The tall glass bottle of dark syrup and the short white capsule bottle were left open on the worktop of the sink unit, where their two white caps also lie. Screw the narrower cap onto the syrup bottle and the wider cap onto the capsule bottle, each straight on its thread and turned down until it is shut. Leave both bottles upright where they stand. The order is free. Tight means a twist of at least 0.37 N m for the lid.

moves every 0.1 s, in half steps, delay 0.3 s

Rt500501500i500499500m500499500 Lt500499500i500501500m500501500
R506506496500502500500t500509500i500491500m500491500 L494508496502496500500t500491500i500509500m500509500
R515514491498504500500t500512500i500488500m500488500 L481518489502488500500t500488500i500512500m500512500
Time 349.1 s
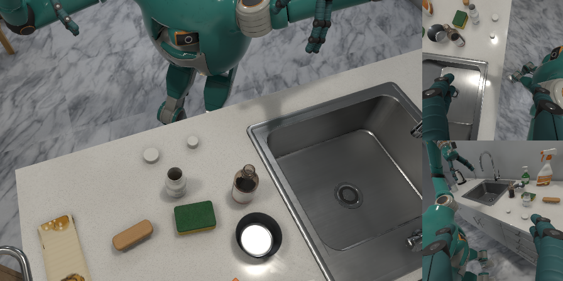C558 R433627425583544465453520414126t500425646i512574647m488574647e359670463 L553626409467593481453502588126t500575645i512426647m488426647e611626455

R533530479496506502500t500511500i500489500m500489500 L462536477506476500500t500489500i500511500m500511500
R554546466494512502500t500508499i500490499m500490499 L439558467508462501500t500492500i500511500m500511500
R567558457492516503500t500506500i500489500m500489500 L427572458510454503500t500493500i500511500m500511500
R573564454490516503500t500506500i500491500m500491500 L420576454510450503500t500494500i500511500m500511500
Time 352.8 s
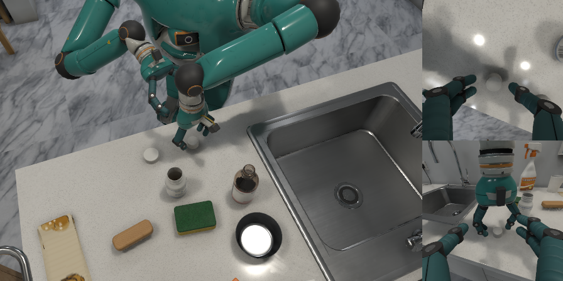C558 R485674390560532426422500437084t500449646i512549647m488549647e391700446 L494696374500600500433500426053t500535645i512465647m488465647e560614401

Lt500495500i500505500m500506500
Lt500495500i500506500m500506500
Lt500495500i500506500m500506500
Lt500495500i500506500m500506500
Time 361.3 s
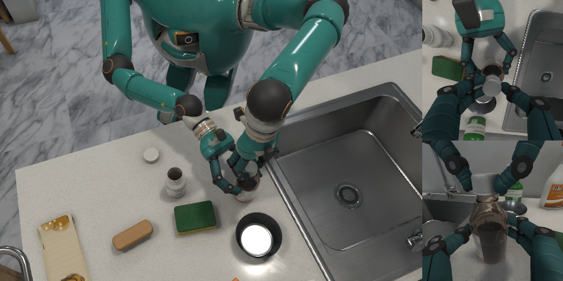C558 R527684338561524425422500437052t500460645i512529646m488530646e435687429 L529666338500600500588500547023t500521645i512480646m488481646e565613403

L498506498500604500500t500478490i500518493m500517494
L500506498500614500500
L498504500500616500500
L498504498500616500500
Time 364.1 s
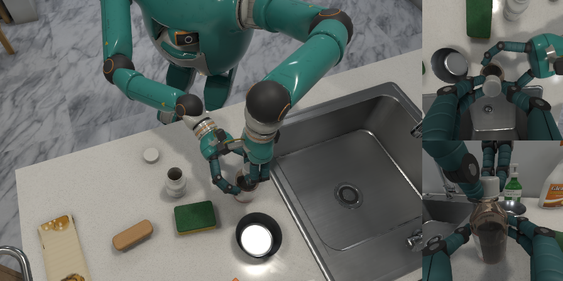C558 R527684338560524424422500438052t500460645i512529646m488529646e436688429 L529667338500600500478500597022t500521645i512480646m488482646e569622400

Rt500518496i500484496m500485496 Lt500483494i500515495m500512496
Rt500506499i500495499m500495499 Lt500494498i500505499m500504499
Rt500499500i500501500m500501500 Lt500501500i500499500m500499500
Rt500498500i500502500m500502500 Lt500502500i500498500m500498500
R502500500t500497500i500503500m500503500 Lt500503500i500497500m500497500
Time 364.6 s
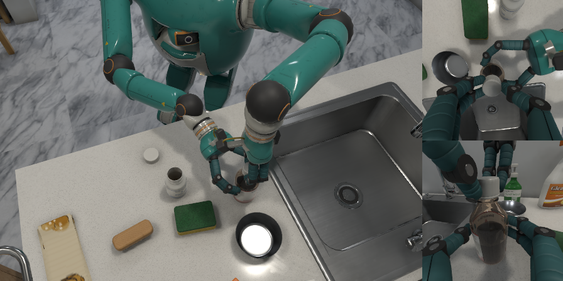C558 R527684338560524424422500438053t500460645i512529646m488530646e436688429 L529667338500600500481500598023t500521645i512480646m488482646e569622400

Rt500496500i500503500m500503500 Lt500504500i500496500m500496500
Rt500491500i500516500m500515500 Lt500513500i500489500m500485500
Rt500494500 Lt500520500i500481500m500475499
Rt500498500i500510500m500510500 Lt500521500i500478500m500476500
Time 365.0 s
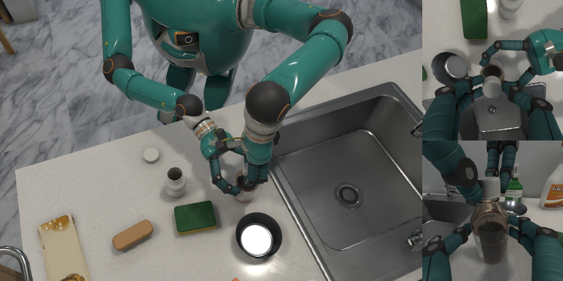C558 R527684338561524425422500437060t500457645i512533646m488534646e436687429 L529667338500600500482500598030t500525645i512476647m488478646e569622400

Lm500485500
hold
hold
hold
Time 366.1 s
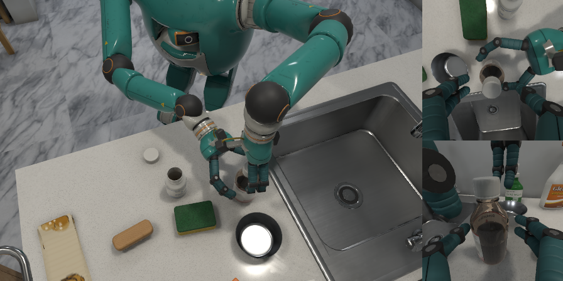C558 R527684338561524425422500437077t500452645i512546646m488546646e435687429 L529667338500600500483500598079t500549645i512452647m488452647e569622400

R441482565500502500500 L501444510498486500500
R423484570502504500500e422538524 L502434528492474501500
R413492571502506502500e416534527 L506432546484464503500
R407500567504508502500e418532532 L509434562480456506500
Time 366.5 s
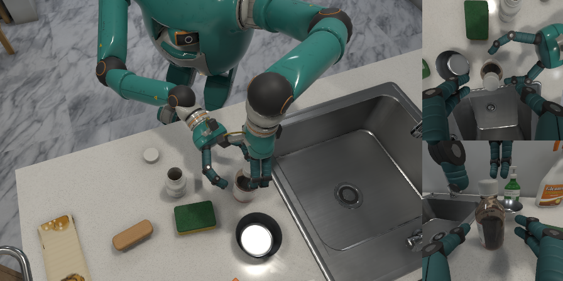C558 R519681348561524424422500437077t500452645i512546646m488546646e425694432 L529659339500600499476501597079t500549645i512452647m488452647e568620400

R404504562504510502500e423530538 L507440570479454508500
R404504560504510504500e425524542 L506444572479452510500
R402508560504510504500e425522546 L506450572479452514500
R402508558504512502500e426518550 L507456566481458514500
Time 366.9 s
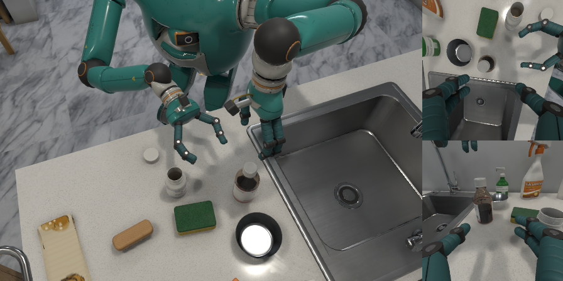C558 R499681362556527421418500442077t500452645i512546646m488546646e407701439 L530644351499599485448512584079t500549645i512452647m488452647e580617408

R402508558504512502500e426514554 L506462556485464513500
R406506555504510502500e430510556 L503474538491474509500
R416508551504510502500e438506557 L502484522494484504500
R437506537502508502500e455502544 L501492510
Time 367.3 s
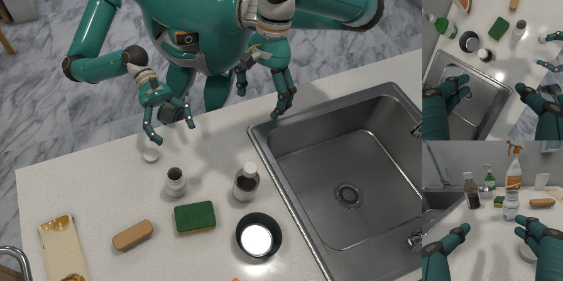C558 R477682375549530418414500449077t500452645i512546646m488546646e391706450 L532634365497595469422517561079t500549645i512452647m488452647e589618415

R462504523502504502500 L500498502500498502500
R481504510
hold
L500500500
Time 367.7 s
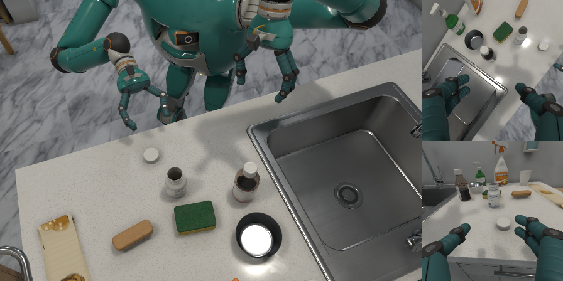C558 R463684384544532416411500454077t500452645i512546646m488546646e381707460 L532632368497594466418517554079t500549645i512452647m488452647e590618415

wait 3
L502500500500498502500
L506500500500494502500
L508498497498492504500
L510498497498490506500
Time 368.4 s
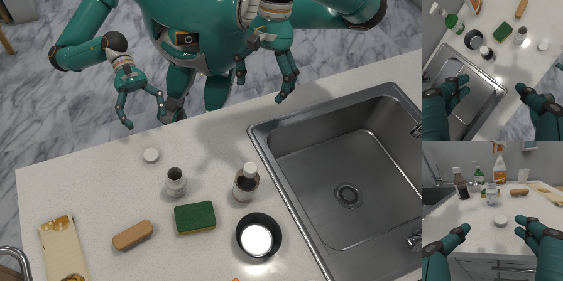C558 R462684384544532416411500454077t500452645i512546646m488546646e380707460 L532632368496594466417516554079t500549645i512452647m488452647e590618416

L514498497501486510500
L516500497501484512500e515504511
L518500495499482512500e517504513
L518500495499480514500e517508511
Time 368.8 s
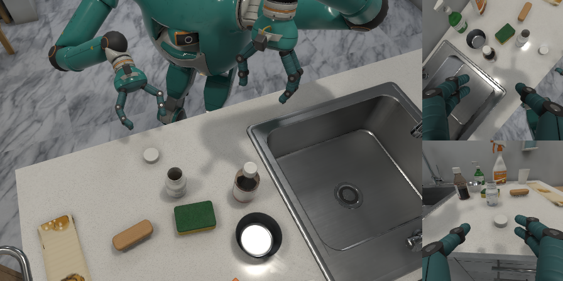C558 R462684384544532416411500454077t500452645i512546646m488546646e380707460 L534632368494594465412512547079t500549645i512452647m488452647e592620416

L518502495501476516500e517514509
R500500500 L519504492503476518500e517516509
L519506492504474520500e519518509
L519506492504472524500e521522506
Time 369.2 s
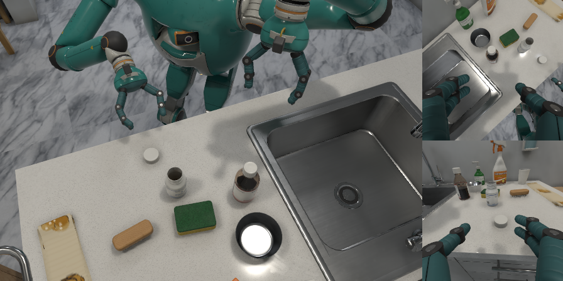C558 R462684384544532416411500454077t500452645i512546646m488546646e380707461 L538632367490593464405502532079t500549645i512452647m488452647e596621419

L517508491506472524500
L515512489508472525500
L509516487508472527500
L505516488510472529500
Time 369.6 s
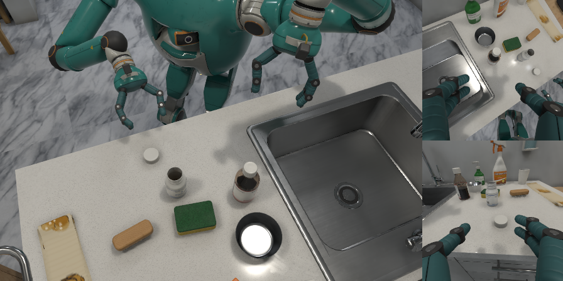C558 R462684384544532416411500454077t500452645i512546646m488546646e380706461 L542633365481592464402485512079t500549645i512452647m488452647e600626420

L501518488512474529500e511536491
L495522484514474527500e507540483
L485524483518472531500e502542478
L479528482520472531500e498542474
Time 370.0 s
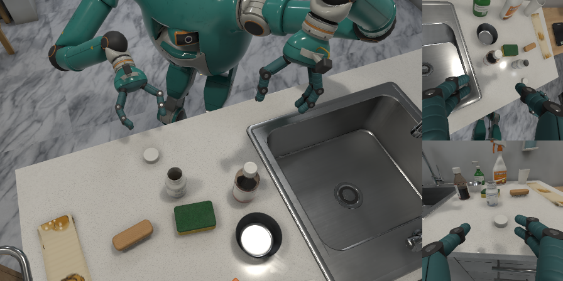C558 R462684384544532416411500454077t500452645i512546646m488546646e380707460 L543637362470589466407465491079t500549645i512452647m488452647e603633420

L477528482520476525500e494540472
L471528484520478521500e490536471
L463528485519478519500e483534465
L455526485521480514500e479530463
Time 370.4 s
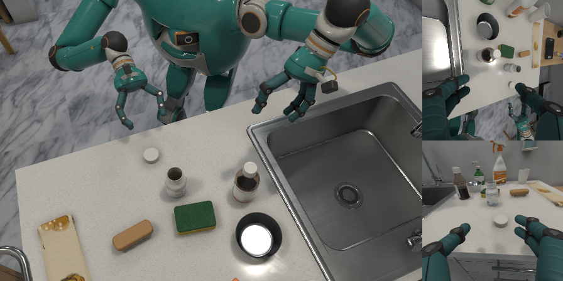C558 R462684384544532416411500454077t500452645i512546646m488546646e380707460 L539643358458586471420450467079t500549645i512452647m488452647e603642415

L449524488521482512500e471524458
L443522490519484509500e467520458
L437520493519486507500
L432516497516486505500
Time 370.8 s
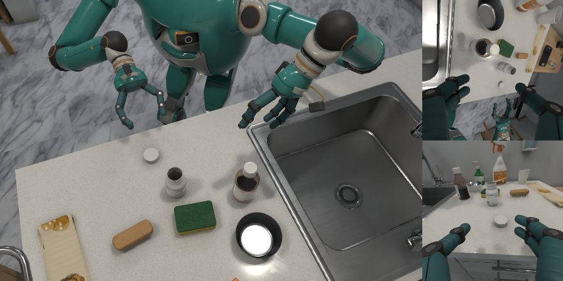C558 R462684384544532416411500454077t500452645i512546646m488546646e380707460 L529648355452585478433448447079t500549645i512452647m488452647e599648407

L430510501514488503500e459502461
L428508506514488499500e457496463
L427504510512488497500e451486464
L427502512510490497500e449482466
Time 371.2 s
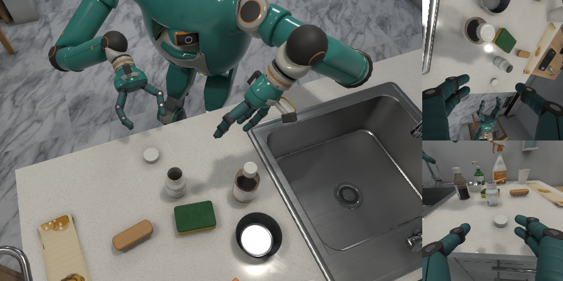C558 R462684384544532416411500454077t500452645i512546646m488546646e380707460 L515652355451586484440454434079t500549645i512452647m488452647e590650398

L431500515508490495500e456478473
L435500517506490494500e454472475
L437492519504490494500e452468478
L441494521501490492500e454468481
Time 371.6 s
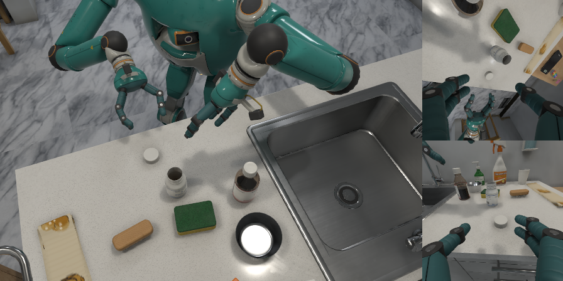C558 R462684384544532416411500454077t500452645i512546646m488546646e380707460 L499653357456589487445462426079t500549645i512452647m488452647e579646390

Re500496504 L446492522499488492500e457464487
L451492520497488492500e457462491
L457494519497490492500e461468493
L463492519495490492500e462462497
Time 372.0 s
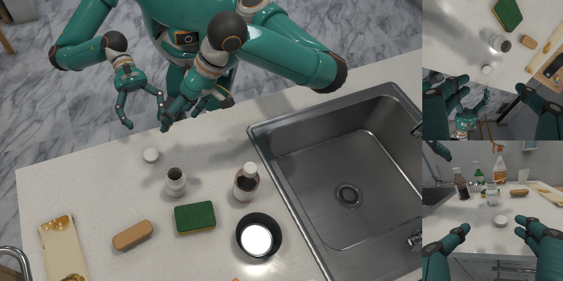C558 R462683384544532416411500454077t500452645i512546646m488546646e380706461 L486651361462591485449466421079t500549645i512452647m488452647e568638386

L467490517493490492500e470464500
L471490514493490492500e472466502
L477494514496490494500e474468504
L481494512496492494500e478474504
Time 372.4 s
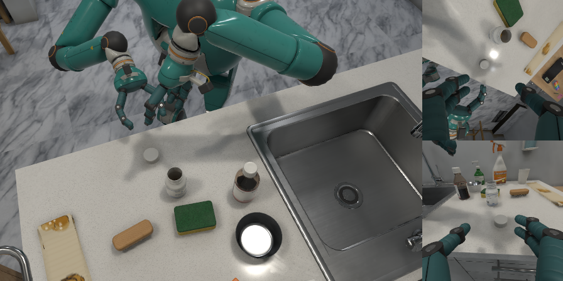C558 R462684384544532416411500454077t500452645i512546646m488546646e380706460 L477649365470593479454466418079t500549645i512452647m488452647e560630385

L483492509494494496500e478476504
L487494507494494496500e484482503
L490496507496494496500e488486503
L492496505498496498500e490484505
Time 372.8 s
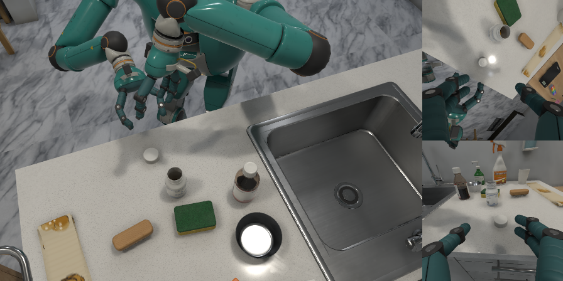C558 R462684384544532416411500454077t500452645i512546646m488546646e380707460 L473648367475593473458465417079t500549645i512452647m488452647e555624386

L494496502498498500500
L498498502498498500500
hold
hold
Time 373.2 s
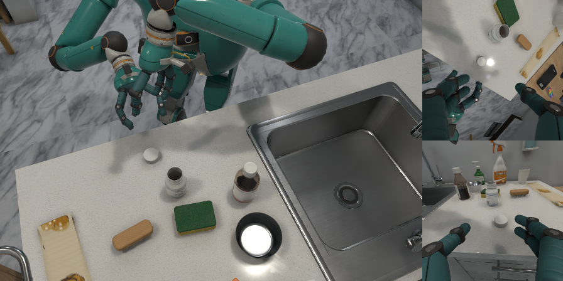C558 R462684384544532416411500454077t500452645i512546646m488546646e380707460 L471647368478593470460463416079t500549645i512452647m488452647e553621387

L498518496508494497500
L493540492518484495500
L489574485529468490500
L484598477537456485500
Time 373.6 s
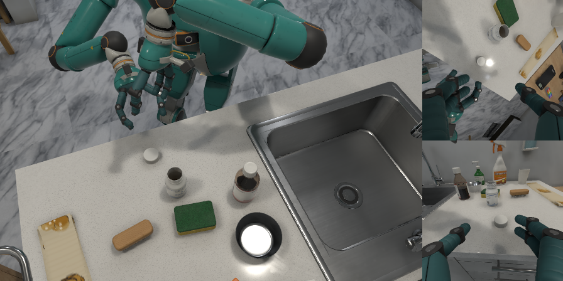C558 R462684384544532416411500454077t500452645i512546646m488546646e380707460 L471648368479593471461465415079t500549645i512452647m488452647e552622387

L482614475537450483500
L484612479529450486500
L489584485517462491500
L493552490508476495500
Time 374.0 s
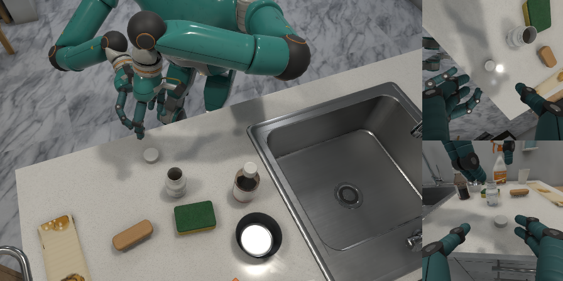C558 R462684384544532416411500454077t500452645i512546646m488546646e380707460 L468668365494600492487491401079t500549645i512452647m488452647e542629382

L498526494
L498508498500498500500
L500500500
hold
